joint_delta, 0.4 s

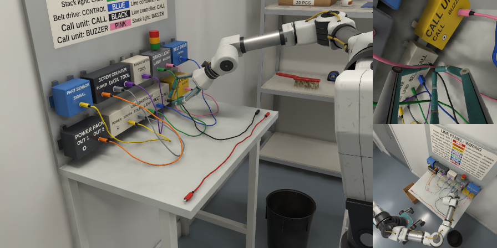R joints 107 60 -111 84 -108 30 30, 805 -336 64, 76 10 -64, -64 -9 -77, 14, tips 0 -24 200, 7 3 197, -8 3 197. Torso joints 247. Base. Camera -56 759 584, 54 -73 -41, -81 -58 -4

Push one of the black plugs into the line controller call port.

R497482505469527499475487t500500500i489497496m511498496 B500500500
